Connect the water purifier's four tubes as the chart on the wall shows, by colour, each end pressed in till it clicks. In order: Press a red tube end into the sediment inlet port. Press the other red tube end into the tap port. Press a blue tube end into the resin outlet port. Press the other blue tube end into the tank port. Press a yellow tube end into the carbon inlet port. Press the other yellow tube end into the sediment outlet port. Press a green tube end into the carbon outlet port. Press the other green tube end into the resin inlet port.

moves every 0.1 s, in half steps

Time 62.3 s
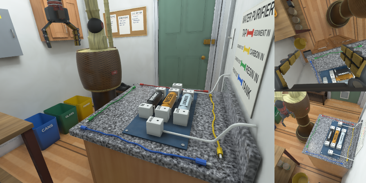C521 R403508441500600500565500576132e411376525

R500496503
B501497500
B505490500
B511481500
B516471500
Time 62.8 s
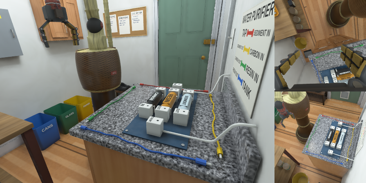C521 R403508438500600500565500576132e410376520

R498502494 B521461500
B525453501
B528447501
B531442500
B532439500
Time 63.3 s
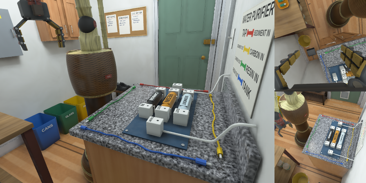C521 R396508406500600500565500576132e404376493

B533438500
B533438501
B532440500
B529445500
B526451500
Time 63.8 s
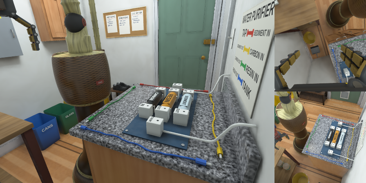C521 R389509372500600501565499576132e396376459

B522458501
B518467500
B513476500
B507486500
hold
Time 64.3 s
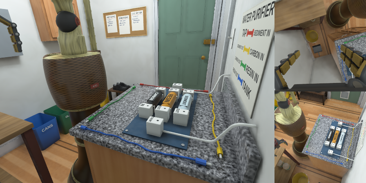C521 R386508358500600501565499576132e393375443

hold
hold
hold
hold
hold
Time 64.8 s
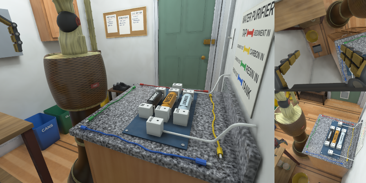C521 R386508359500600501565500576132e393376441

hold
hold
hold
R525502516499500498460
R555510529499500498460
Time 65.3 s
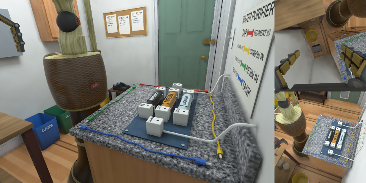C521 R389509360501600500565499576132e393376442

R587516544499500498460
R607518554498500497500
R616520560496500495500
R616522560498500494460
R615522558498498494460
